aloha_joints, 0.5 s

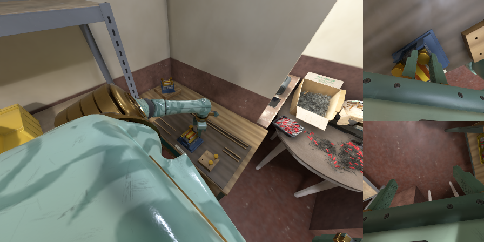R joints 78 47 -94 118 106 -100 103, 371 -187 1086, 0 -1 -100, 0 100 -1, 110. L joints 20 51 -32 84 82 -95 -166, 397 422 924, 0 0 -100, -50 -86 0, 23. Torso joints 511. Base. Head 60 48. Camera 63 69 1547, 34 58 -74, 86 -51 0
[0.352, 0.887, -0.564, 1.474, 1.436, -1.663, -2.897, 0.21, 1.369, 0.818, -1.632, 2.064, 1.857, -1.745, 1.803, 1.00, 0.511, 0.000, 0.000, 0.000, 1.039, 0.835]

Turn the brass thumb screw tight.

[0.330, 0.867, -0.517, 1.479, 1.424, -1.697, -2.235, 0.35, 1.368, 0.817, -1.632, 2.063, 1.857, -1.745, 1.802, 1.00, 0.511, 0.000, 0.000, 0.000, 1.038, 0.835]
